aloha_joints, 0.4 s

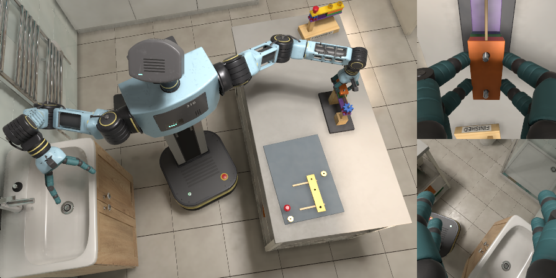R joints 106 134 -42 129 132 -98 78, 219 -406 1357, 66 16 -73, 34 -93 10, 112, tips 19 -66 131, 19 66 131, -19 66 131, -19 -66 131. L joints -38 56 56 67 60 -90 23, 180 724 952, 0 1 -100, -32 -95 -1, 29, tips 18 23 130, 19 -23 131, -19 -23 131, -19 23 130. Torso joints 810. Base. Camera 668 -76 2379, -35 10 -93, 44 90 -7
[-0.660, 0.973, 0.985, 1.171, 1.050, -1.579, 0.396, 0.26, 0.018, 0.023, 0.130, 0.019, -0.023, 0.131, -0.019, -0.023, 0.131, -0.019, 0.023, 0.130, 1.845, 2.340, -0.730, 2.251, 2.296, -1.713, 1.362, 1.00, 0.019, -0.066, 0.131, 0.019, 0.066, 0.131, -0.019, 0.066, 0.131, -0.019, -0.066, 0.131, 0.810, 0.000, 0.000, 0.000]

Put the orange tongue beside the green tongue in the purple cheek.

[-0.641, 0.969, 0.951, 1.148, 1.047, -1.550, 0.389, 0.13, 0.018, 0.002, 0.123, 0.019, 0.011, 0.115, -0.019, 0.011, 0.114, -0.019, -0.010, 0.115, 1.846, 2.340, -0.730, 2.251, 2.296, -1.713, 1.362, 1.00, 0.019, -0.066, 0.131, 0.019, 0.066, 0.131, -0.019, 0.066, 0.131, -0.019, -0.066, 0.131, 0.810, 0.000, 0.000, 0.000]
